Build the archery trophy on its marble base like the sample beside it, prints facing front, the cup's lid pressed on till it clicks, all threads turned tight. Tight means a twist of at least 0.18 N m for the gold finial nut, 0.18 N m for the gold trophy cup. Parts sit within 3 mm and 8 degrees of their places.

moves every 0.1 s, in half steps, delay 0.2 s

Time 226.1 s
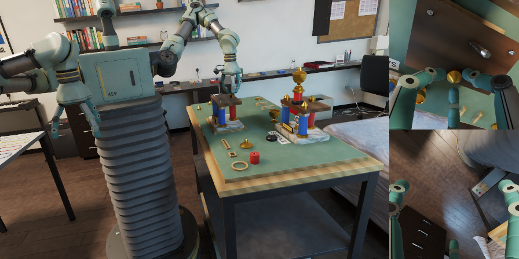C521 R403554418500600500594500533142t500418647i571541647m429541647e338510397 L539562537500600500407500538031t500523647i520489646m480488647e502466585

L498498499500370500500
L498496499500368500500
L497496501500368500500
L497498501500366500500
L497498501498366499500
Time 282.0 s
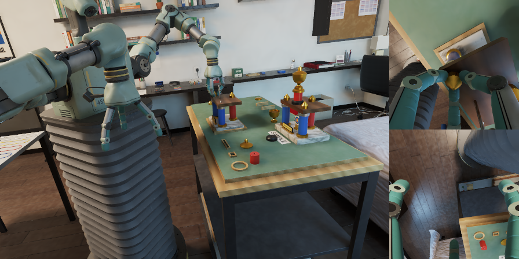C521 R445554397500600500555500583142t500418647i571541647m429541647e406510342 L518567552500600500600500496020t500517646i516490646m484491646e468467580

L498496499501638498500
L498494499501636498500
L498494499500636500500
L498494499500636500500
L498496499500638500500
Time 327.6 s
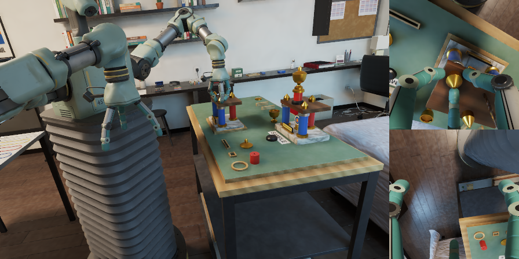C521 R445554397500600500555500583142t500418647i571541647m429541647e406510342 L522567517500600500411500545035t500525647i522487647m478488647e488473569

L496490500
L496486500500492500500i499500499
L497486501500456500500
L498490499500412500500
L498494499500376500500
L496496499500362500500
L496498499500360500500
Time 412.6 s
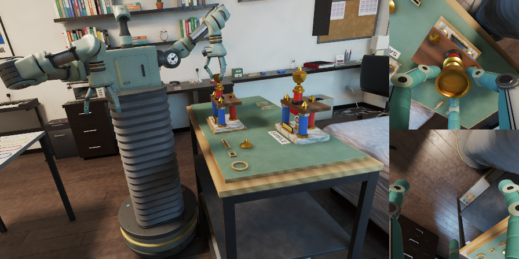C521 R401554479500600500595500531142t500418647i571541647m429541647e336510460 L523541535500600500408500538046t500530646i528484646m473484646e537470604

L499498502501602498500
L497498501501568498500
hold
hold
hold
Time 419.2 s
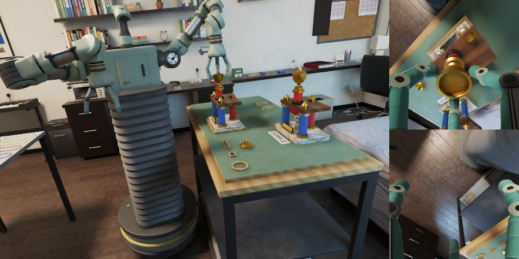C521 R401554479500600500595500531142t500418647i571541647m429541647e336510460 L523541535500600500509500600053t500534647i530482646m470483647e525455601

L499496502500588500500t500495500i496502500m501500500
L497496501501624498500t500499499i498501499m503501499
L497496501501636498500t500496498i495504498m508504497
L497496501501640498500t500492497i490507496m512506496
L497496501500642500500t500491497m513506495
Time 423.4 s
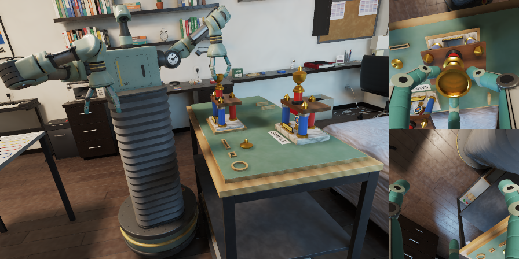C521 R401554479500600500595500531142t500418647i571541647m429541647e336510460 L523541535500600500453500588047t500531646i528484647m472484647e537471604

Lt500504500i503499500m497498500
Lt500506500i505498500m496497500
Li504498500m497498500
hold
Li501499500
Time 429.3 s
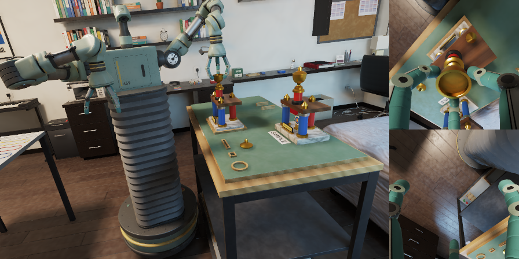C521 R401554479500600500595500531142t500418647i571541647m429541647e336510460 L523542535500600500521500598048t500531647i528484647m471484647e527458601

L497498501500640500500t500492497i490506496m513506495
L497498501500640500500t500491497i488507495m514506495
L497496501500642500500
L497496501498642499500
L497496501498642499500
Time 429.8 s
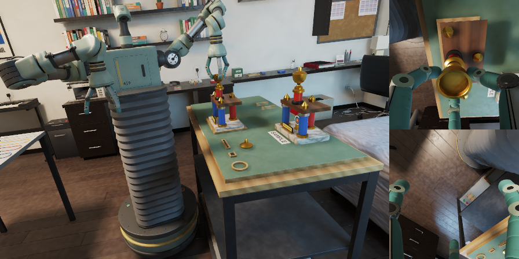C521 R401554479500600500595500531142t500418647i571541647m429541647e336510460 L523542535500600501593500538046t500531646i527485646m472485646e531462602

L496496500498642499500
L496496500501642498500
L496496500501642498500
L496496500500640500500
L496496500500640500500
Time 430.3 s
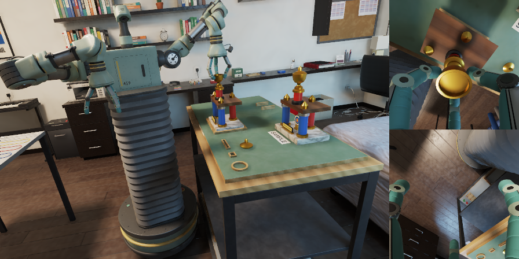C521 R401553479500600500595500531142t500418647i571541647m429541647e336510460 L523542535500600500580500440046t500531646i527485646m472485646e533465603

L495494502500640500500
L495494502500642500500
L495494502500642500500
L495496502500642500500
L495496502500642500500
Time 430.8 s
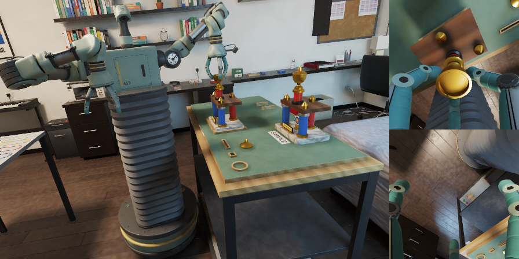C521 R401554479500600500595500531142t500418647i571541647m429541647e336510460 L523542535500600500492500400046t500531646i527485646m473485646e535467603

L495494502500642500500
L495494502500642500500
L497494503500640500500
L497494503501640498500
L497494503501642498500
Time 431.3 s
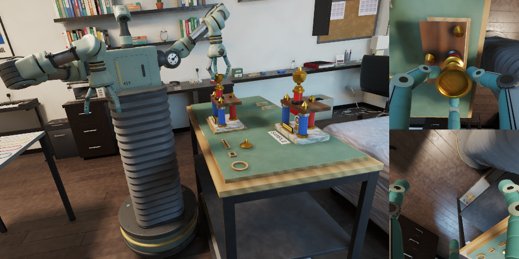C521 R401554479500600500595500531142t500418647i571541647m429541647e336510460 L523542535500600500411500455046t500530646i527484646m473484646e536469603

L497494503500642500500
L497494503500642500500
L497494503500640500500
L497494503500634500500
L497494503500596500500
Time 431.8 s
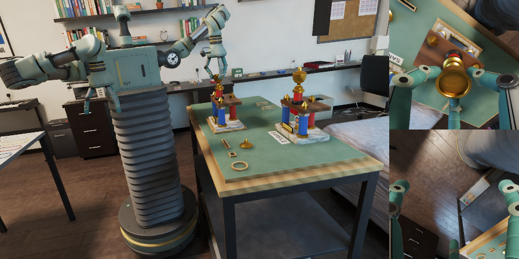C521 R401554479500600500595500531142t500418647i571541647m429541647e336510460 L523542535500600500415500552046t500530646i527484646m472485647e537470603

L497494503500552500500
hold
hold
hold
hold
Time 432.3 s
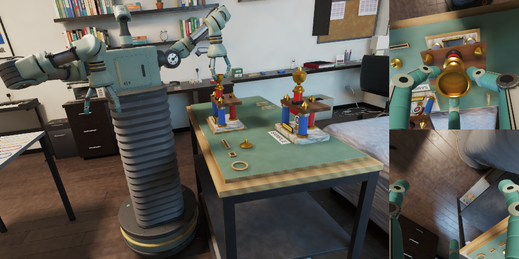C521 R401554479500600500595500531142t500418647i571541647m429541647e336510460 L523542535500600500452500588046t500530646i527484646m472484647e537471604

hold
hold
L495492502
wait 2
Lt500494498i491505497m509505497
Lt500498499i497502499m503502499
Lt500501500i501500500m499500500
Lt500502500i502499500m498499500
Lt500503500i503499500m498499500
Lt500504500i504498500m497498500
Lt500506500i504498500m496497499
hold
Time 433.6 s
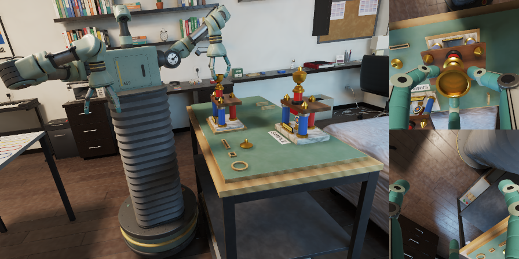C521 R401553479500600500595500531142t500418647i571541647m429541647e336510460 L522541535500600500452500588052t500533646i529483647m469483647e537471604

Li502499500m499499500
hold
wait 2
L497500503500494500500e505504493
L497500501500458500500e505504493
L497500501500414500500
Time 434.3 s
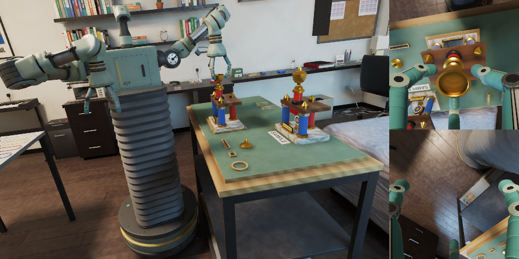C521 R401554479500600500595500531142t500418647i571541647m429541647e336510460 L522541535500600500452500588061t500538646i533481647m466481647e537471604

L497498501500380500500
L497496501500368500500
L497496501501364498500
L497496501501364498500
L497498501500364500500
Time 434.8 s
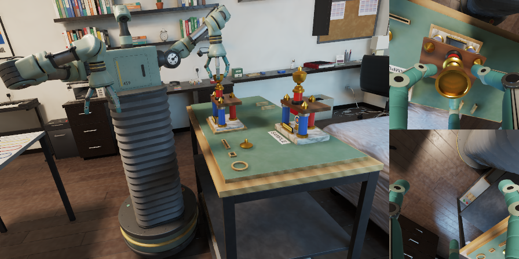C521 R401554479500600500595500531142t500418647i571541647m429541647e336510460 L522542535500600500412500548061t500538646i533481647m467481647e537471603

L497498501498364499500e501498496
L497498501498364499500
L497496501498364499500
L497496501500364500500
L497496501500364500500
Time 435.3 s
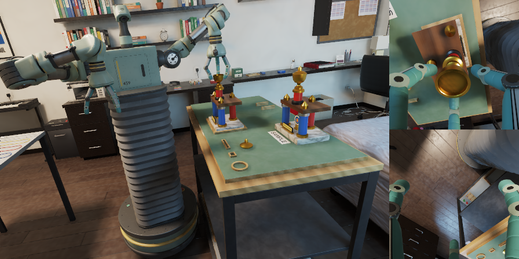C521 R401553479500600500595500531142t500418647i571541647m429541647e336510460 L522542535500600500416500446061t500538646i533481647m467481647e536469603

L499498502500364500500
L499498502500364500500
L499498502500364500500
L499496504500362500500
L499496504500362500500
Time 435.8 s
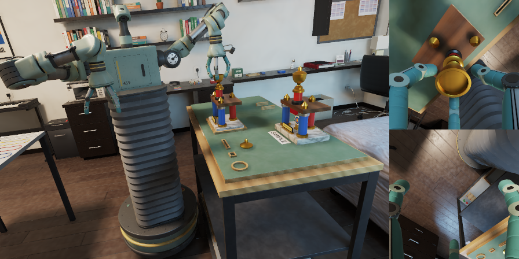C521 R401554479500600500595500531142t500418647i571541647m429541647e336510460 L523542535500600500498500400061t500538646i533481647m467481647e535467603

L499496504498364499500
L497496501499364497500
L497498503500364500500
L497498503500364500500e493490491
L497498503500364500500
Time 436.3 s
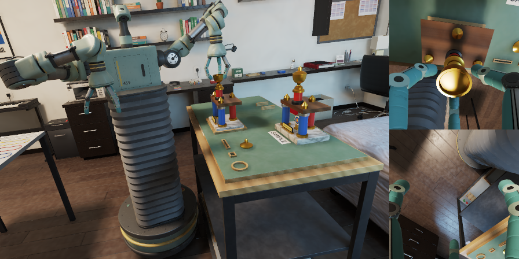C521 R401554479500600500595500531142t500418647i571541647m429541647e336510460 L523541535500600500583500444061t500538646i533481647m467481647e533464603

L499496502500364500500
L499496504500364500500
L497498503500364500500
L497498503500364500500
L497498501500364500500
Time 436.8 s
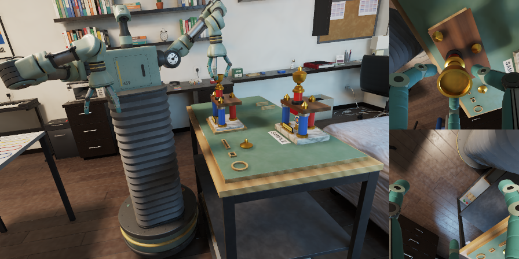C521 R401554479500600500595500531142t500418647i571541647m429541647e336510460 L523542535500600500593500537061t500538646i533481647m467481647e530461602

L497496501500370500500
L497496501500406500500
hold
hold
hold
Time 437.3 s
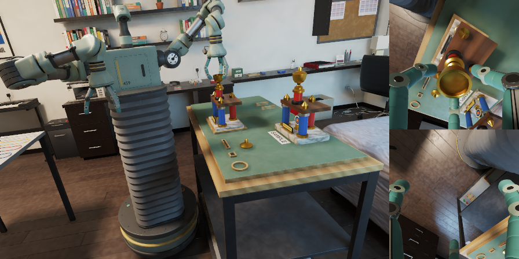C521 R401554479500600500595500531142t500418647i571541647m429541647e336510460 L523541535500600501535499594061t500538646i533481647m467481647e527458601

hold
hold
hold
L499500502
hold
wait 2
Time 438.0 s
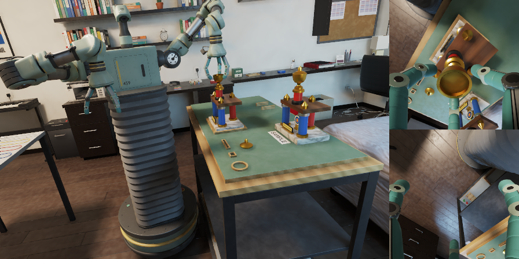C521 R401554479500600500595500531142t500418647i571541647m429541647e336510460 L523542535500600500528500596061t500538646i533481647m467481647e527458601

hold
Lt500496501i495503500m505503500
hold
Lt500495500m505503500
Lt500494500i495503500m505503500
Lt500494500i495503500m502501500
Lt500495500i498501500m501500500
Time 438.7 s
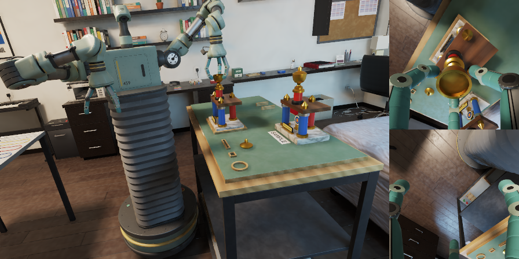C521 R401554479500600500595500531142t500418647i571541647m429541647e336510460 L523542535500600500528500596051t500534647i529483647m471483647e527458601

Lt500498499i497502499m504502499
Lt500495498i492504497m509505497
Lt500492497i488507495m514508495
Lt500491497i487507495
hold
Li488506496
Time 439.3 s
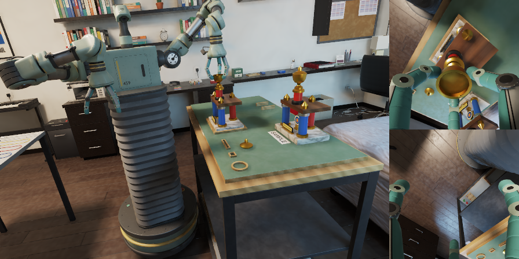C521 R401554479500600500595500531142t500418647i571541647m429541647e336510460 L523542535500600501528500596046t500530647i527485647m472484647e527458601

L499496502498522499500
L499496502498564499500
L499496502500604500500
L499496502500628500500
L497496501500636500500
L497496501500638500500
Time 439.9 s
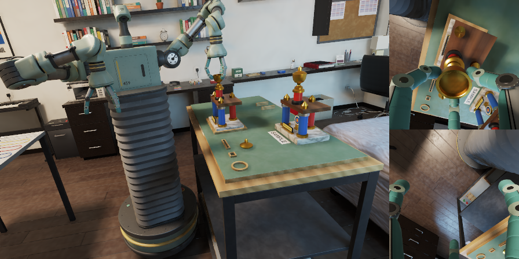C521 R401554479500600500595500531142t500418647i571541647m429541647e336510460 L523542535500600500569500573046t500530647i527484647m472484647e529460602

L497496501500638500500
L497496501500636500500
L497496501498636499500
L496496500498636499500
L496496500500638500500
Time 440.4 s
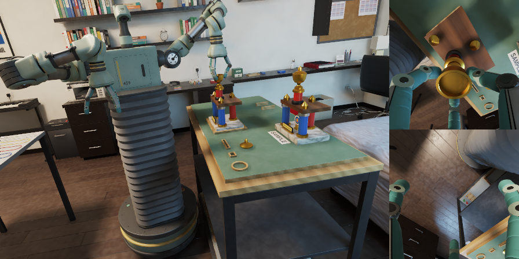C521 R401554479500600500595500531142t500418647i571541647m429541647e336510460 L523542535500600500599500483046t500530647i526484647m472485647e532464602

L496496500501638498500
L496496500500636500500
L496494500500636500500
L495494502500636500500
L495494502500638500500
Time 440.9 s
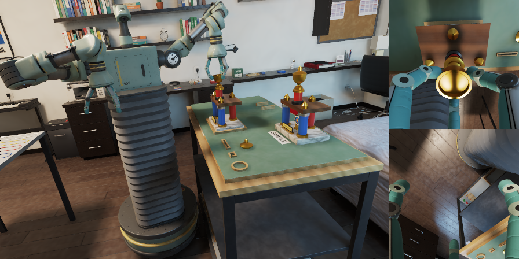C521 R401554479500600500595500531142t500418647i571541647m429541647e336510460 L523542535500600500540500408046t500530647i527485647m472485647e534466603

L495496502500638500500
L495496502500638500500
L495496502500636500500i489507496m513505496
L494494504500636500500
L494494504500622500500
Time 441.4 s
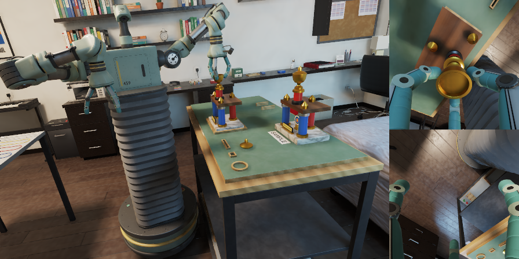C521 R401554479500600500595500531142t500418647i571541647m429541647e336510460 L523542535500600500446500416046t500530647i526484647m472485647e535468603

L497496503500470500500
Li490510496m515503496
Li491512496m515501496
hold
Li485503496m509509496
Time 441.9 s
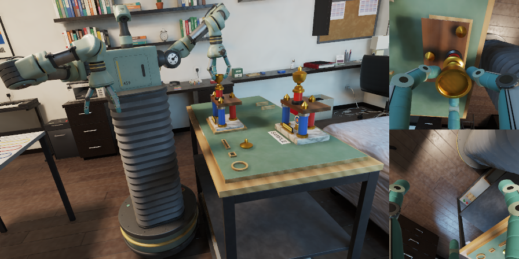C521 R401553479500600500595500531142t500418647i571541647m429541647e336510460 L523542535500600500437500422046t500530647i530488647m476481647e535468603

L500496500500504500500t500490497i482501495m508511496
L500496500500520500500m508512496
L499496502500536500500i481501495m508513496
L497496501500546500500m509512495
L497496503500548500500i484503495m511511495
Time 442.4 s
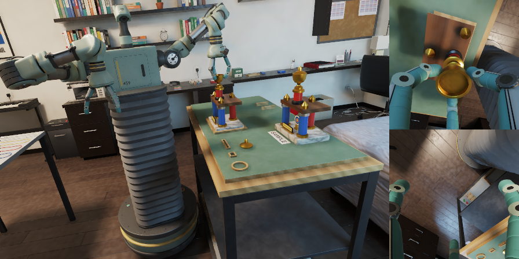C521 R401554479500600500595500531142t500418647i571541647m429541647e336510460 L523542535500600500433500426046t500530647i528486647m474483647e535468603

L497496503500550500500
L496496505500544500500i488506496m515507495
L494496504500530500500i490508496m517504495
Li492510496m518502495
hold
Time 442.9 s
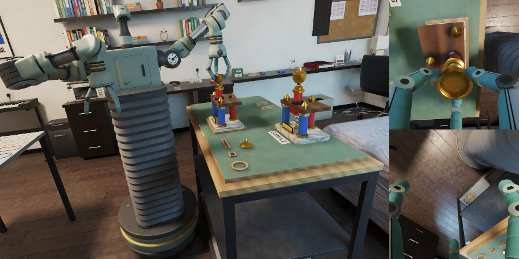C521 R401554479500600500595500531142t500418647i571541647m429541647e336510460 L523542534500600500413500450046t500530647i523482646m469488647e536469603

L496496505i492512496m519501495
hold
Lt500492497i491509496m515502495
Lt500497499i496504499m506500499
L497498503t500501500i500499500m499500500
Lt500502500i501499500m498499500
L497496503t500503500i502499500m497498500
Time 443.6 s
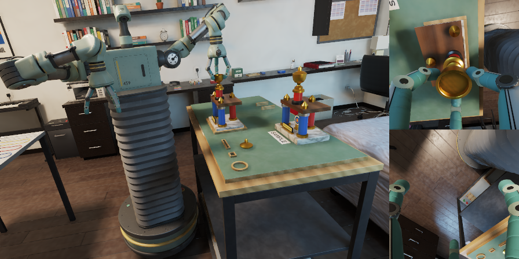C521 R401554479500600500595500531142t500418647i571541647m429541647e336510460 L523542535500600500413500451047t500530647i525481647m471488647e536469603

L497486501500502500500t500504500i503499500m496497500
L497474501t500507500i508498500m495495500
L497456501t500506500i508499500m497495500
L497442503i506500500m499496500
L497434503i503501500m500497500
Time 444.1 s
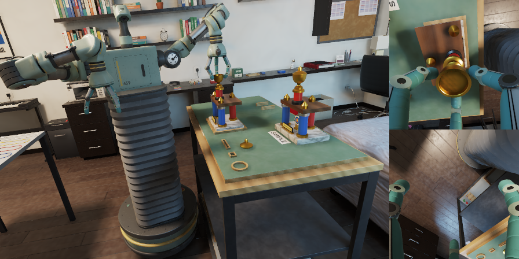C521 R401554479500600500595500531142t500418647i571541647m429541647e336510460 L523540535500600500412500452059t500537647i530479647m466484647e535467603

L497436501
L497454501i500501500
L497474501
hold
hold
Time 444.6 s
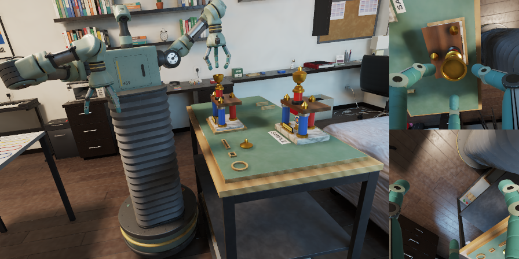C521 R401554479500600500595500531142t500418647i571541647m429541647e336510460 L523529535500600500412500452064t500539647i535480647m465480647e530462605

hold
B501499501
B504496504
B508491509
B514485515
L495496496501500498500 B519479521
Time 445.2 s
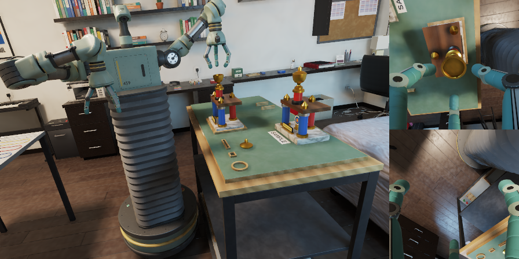C521 R402553478500600500595500532142t500418647i571541647m429541647e336510457 L523528535500600500412500452064t500539647i534480647m465480647e529462604

B525474526
B529469531
B534465536
L497498501 B538461541
B543458545
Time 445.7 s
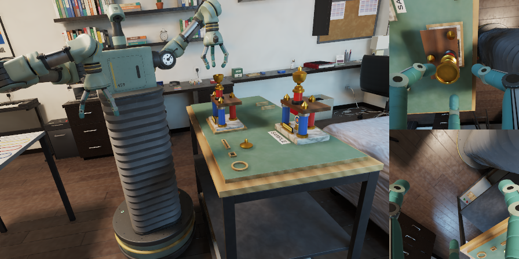C521 R402554463500600500592500540142t500418647i571541647m429541647e339510435 L518528530500600500417500445064t500539647i534480647m465480647e517462599

B546454548
B549451551
B552448554
B554447556
B555446557
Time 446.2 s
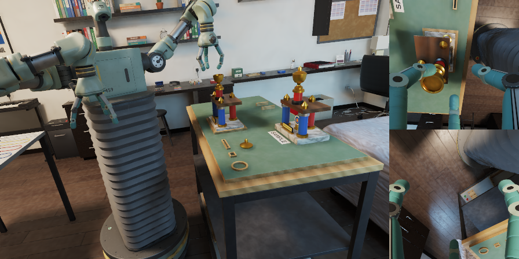C521 R408554434500600500584500554142t500418647i571541647m429541647e350510395 L511528519500600500427500432064t500539647i534480647m465480647e498462587

B556445558
B556445558
B555445558
B554446557
B553447556
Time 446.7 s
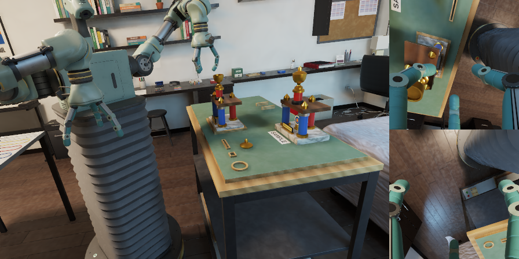C521 R420554401500600500571500570142t500418647i571541647m429541647e373510351 L504528505500600500442500418064t500539647i534480647m465480647e479462569

B551450553
B548452550
B545455547
B542458544
B538462539
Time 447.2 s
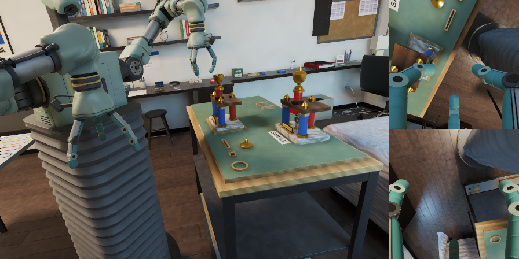C521 R438554373500600500557500582142t500418647i571541647m429541647e400510316 L501528491500600501458501409064t500539647i534480647m465480647e464462550

B533466535
B527471530
B523476525
B518482519
B513487513
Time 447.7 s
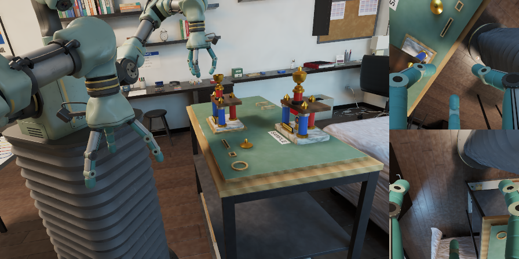C521 R453554356500600500546500589142t500418647i571541647m429541647e420510297 L501528481500600501470501405064t500539647i534480647m465480647e456462536

B506493508
hold
hold
hold
hold
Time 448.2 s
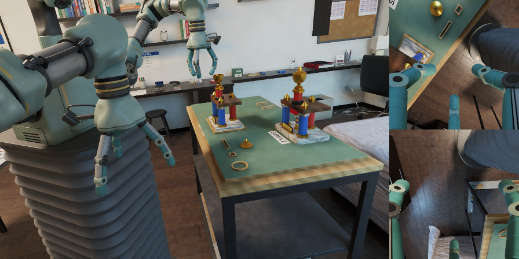C521 R457554353500600500543500590142t500418647i571541647m429541647e425510293 L501528479500600501473501404064t500539647i534480647m465480647e455462533

hold
hold
hold
hold
hold
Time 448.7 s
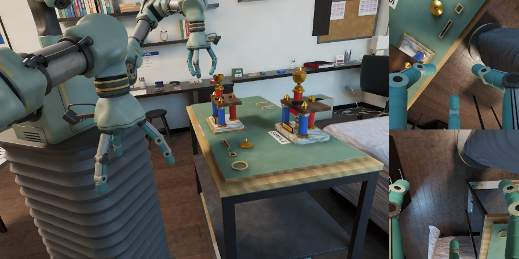C521 R457554353500600500543500590142t500418647i571541647m429541647e425510293 L501528479500600500473500404064t500539647i534480647m465480647e455462533

hold
hold
hold
L508516495t500496500i497502500m504502500
L523536489t500489500i490506500m510506500
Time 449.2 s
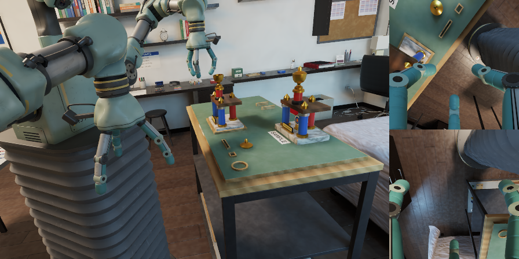C521 R457553353500600500543500590142t500418647i571541647m429541647e425510293 L501528480500600500473500404064t500539647i534480647m465480647e455462533

L540564483t500497499i496503499m505502499
L553582477t500498500i498502500m503501500
L563596474t500499500i499501500m502501500
L568604472t500493499i493504498m506504498
L568606472t500497500i497502500m503502500
